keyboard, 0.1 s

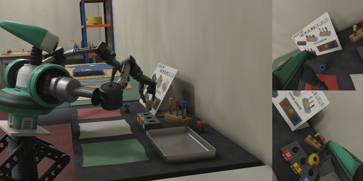R 49 375 1694, 7 99 -14, 88 1 48, 22, tips 15 20 124, 15 70 125, 6 45 63, -10 43 56, -22 42 51. L -109 313 1947, 0 100 0, -81 0 -58, 96, tips 15 12 123, 21 -106 124, 4 -106 125, -13 -107 122, -28 -104 102. Base. Camera 526, -1 19 98, 100 5 0

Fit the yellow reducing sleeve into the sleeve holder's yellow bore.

R> x15
